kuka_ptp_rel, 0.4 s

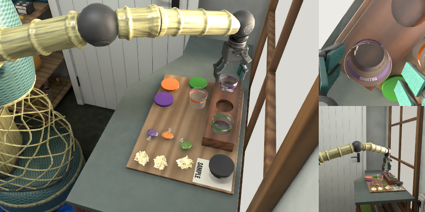R joints 110 10 44 44 136 77 106, 1032 -129 921, 0 1 -100, -100 -7 0, 86. Torso joints 532. Camera 713 -983 1631, 4 70 -71, 100 -4 1

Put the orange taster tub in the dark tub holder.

PTP_REL {A1 7.97, A2 9.62, A3 0.96, A4 21.06, A5 -5.34, A6 -4.71, A7 -23.76}
SET_torso({t1 -1.3})
